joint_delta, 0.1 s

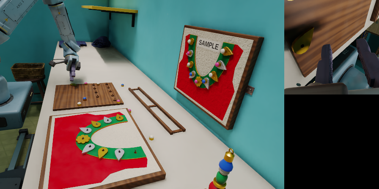R joints -42 40 -3 123 -57 71 41, 375 125 55, -4 -75 -66, 20 -66 73, 33. Torso joints 480. Base. Camera 370 -805 385, 36 84 -41, 93 -36 8

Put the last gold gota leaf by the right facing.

R501503523510461506367500 B500500500
